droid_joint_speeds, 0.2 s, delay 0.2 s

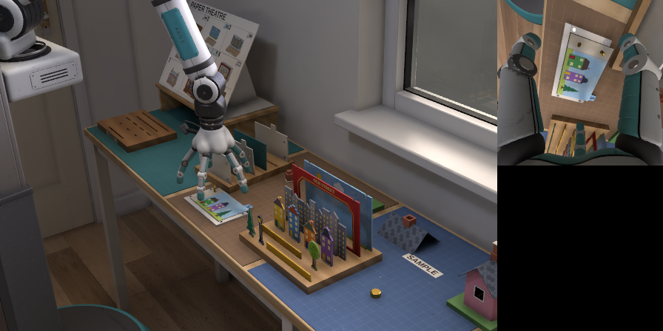R joints 54 52 107 0 21 -9, 345 -390 81, 0 0 -100, 71 -70 0, 158, tips 0 -93 145, 88 -29 145, 55 75 145, -55 75 145, -89 -29 145. Torso joints 847. Base. Camera -622 -1700 929, 57 69 -45, 75 -65 -5

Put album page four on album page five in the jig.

[0.02, -0.42, 0.22, 0.17, 0.14, -1.15, 0.00, 0.000, 0.000, 0.000, 0.000, 0.000, 0.000, 0.000, 0.000, 0.000, 0.000, 0.000, 0.000, 0.000, 0.000, 0.000, 0.000, 0.000, 0.000, 0.00]
